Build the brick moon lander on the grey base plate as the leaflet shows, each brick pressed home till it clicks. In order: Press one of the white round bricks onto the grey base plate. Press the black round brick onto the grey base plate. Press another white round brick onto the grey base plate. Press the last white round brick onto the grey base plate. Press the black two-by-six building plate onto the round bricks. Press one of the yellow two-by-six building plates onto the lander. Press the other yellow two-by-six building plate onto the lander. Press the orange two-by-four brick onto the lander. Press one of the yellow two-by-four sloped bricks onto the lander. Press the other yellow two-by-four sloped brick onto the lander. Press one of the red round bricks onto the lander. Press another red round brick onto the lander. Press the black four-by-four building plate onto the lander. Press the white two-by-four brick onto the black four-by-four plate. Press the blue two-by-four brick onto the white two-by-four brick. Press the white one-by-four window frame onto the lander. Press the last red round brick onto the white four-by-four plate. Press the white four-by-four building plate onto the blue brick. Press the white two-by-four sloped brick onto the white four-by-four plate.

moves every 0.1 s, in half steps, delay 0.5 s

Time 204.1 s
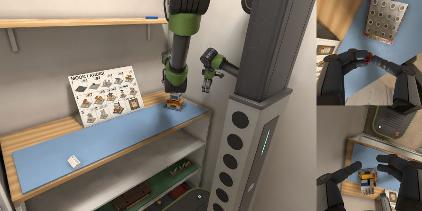C526 R581610538500600500454500411030t500476629i512523630m488523630e642572473 L532619558482598508592520467005t500512629i512489630m488490630e526568473

L504510504502502499500
L501506497
hold
hold
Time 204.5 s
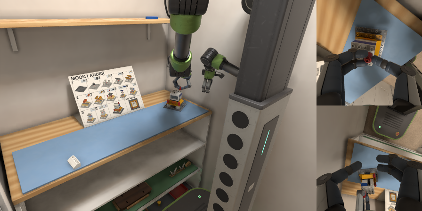C526 R581610538500600500454500411030t500476629i512523630m488523630e642572473 L544620571483598507589519459005t500512629i512489630m488490630e531557487

hold
hold
hold
R497498495 L497498495
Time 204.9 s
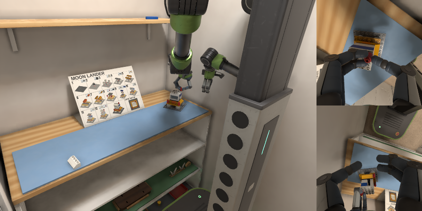C526 R581610538500600500454500411030t500476629i512523630m488523630e642572473 L545622571483598508589519458005t500512629i512489630m488490630e531556488

hold
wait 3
L499500498501500502500
L499500498503500505500
L499502498
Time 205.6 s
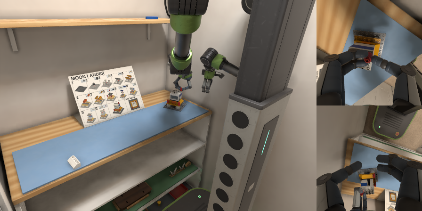C526 R581610538500600500454500411030t500476629i512523630m488523630e642572474 L545622571483598508589519458005t500512629i512489630m488490630e531556488

hold
L498504496
L498504496
L498506496
hold
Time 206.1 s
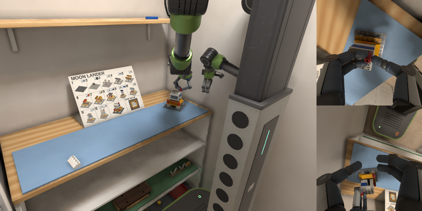C526 R581610538500600500454500411030t500476629i512523630m488523630e642572474 L545622571481598509588521458005t500512629i512489630m488490630e531557488

L501504497
L500506496
L500510496
L499514494
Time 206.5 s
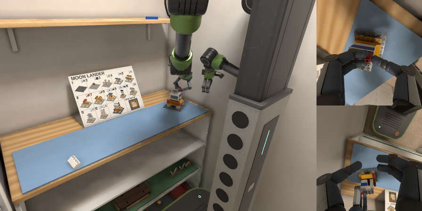C526 R581610538500600500454500411030t500476629i512523630m488523630e642572474 L545623571481598509588521458005t500512629i512489630m488490630e531557487

L497516495498500501500
L497516495
hold
hold
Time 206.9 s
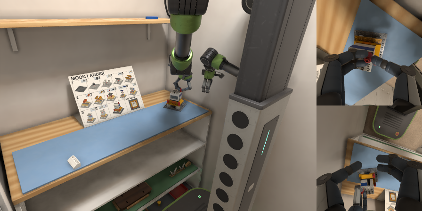C526 R581610538500600500454500411030t500476629i512523630m488523630e642572474 L545623571481598509588521458005t500512628i512489630m488490630e531557488

hold
L498506496t500498500i500504499m500503500
L499500498t500499500i500501500m500501500
L499496498t500501500i500499500m500499500
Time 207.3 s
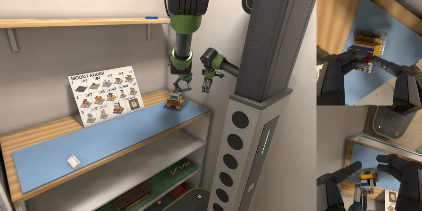C526 R581610538500600500454500411030t500476629i512523630m488523630e642572474 L545624571480598509588522458005t500512628i512489629m488490629e531556488

L499494498t500502500i500498500m500498500
L499484498t500503500i500497500m500497500
L497470495t500501500i500499500m500500499
L487450488502498499500m500500499
L472438476501494497500
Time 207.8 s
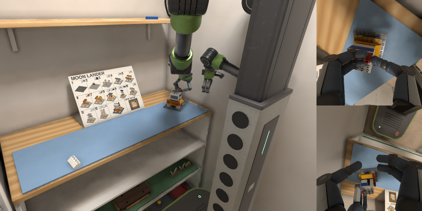C526 R581610538500600500454500411030t500476629i512523630m488523630e642572474 L545624571480598509588521458006t500512627i512489630m488490630e532556488

L439448454503484496500i500499500m500498501
L407468435504476494500t500501501
L378488418505468493500i500499501m500497502
L361496406507462492500t500502502i500499501m500498501
